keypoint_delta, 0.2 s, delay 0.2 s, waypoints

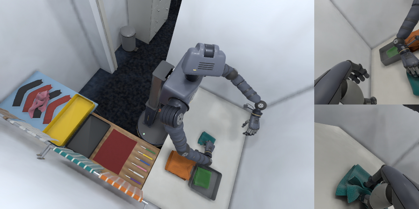R 607 1280 156, 19 92 33, 46 -38 80, 4, tips 16 32 125, 22 51 126, 5 51 126, -13 48 122, -27 49 110. L 809 1007 229, -6 96 -27, 21 28 94, 48, tips 15 -16 124, 21 -79 125, 4 -78 125, -13 -79 121, -28 -81 109. Base. Camera 2085, 11 92 38, 99 -12 0

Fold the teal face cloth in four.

R501479501500500502496504494t506549472i496472485m500484491r500499499l500500500 L501501500501501505499499496t500500500i500499500m501499501r500500500l500500500 B500500500
